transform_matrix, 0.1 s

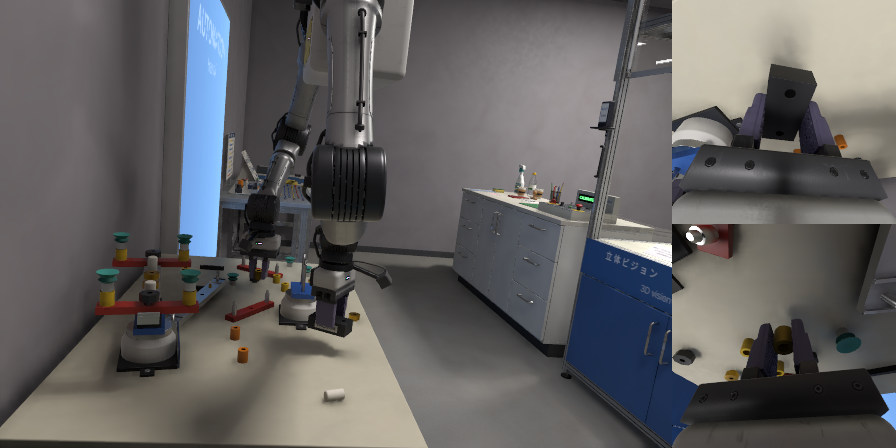R 157 -213 57, 0 0 -100, 98 -17 0, 19. L 1 121 74, 0 0 -100, 52 85 0, 39. Base. Camera 134 1086 439, -13 -98 -18, -99 11 10
right matrix: 0.173 0.985 0.001 0.157 0.985 -0.173 0.000 -0.213 0.000 0.001 -1.000 0.057; gripper: 0.019
left matrix: -0.854 0.521 0.002 0.001 0.521 0.854 0.001 0.121 -0.001 0.002 -1.000 0.074; gripper: 0.039
base: 0.000 0.000 0.000

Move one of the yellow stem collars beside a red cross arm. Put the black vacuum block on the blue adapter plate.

right matrix: 0.173 0.985 0.001 0.200 0.985 -0.173 -0.001 -0.229 0.000 0.001 -1.000 0.081; gripper: 0.000
left matrix: -0.690 0.724 0.002 -0.001 0.724 0.690 0.000 0.075 -0.001 0.002 -1.000 0.103; gripper: 0.001
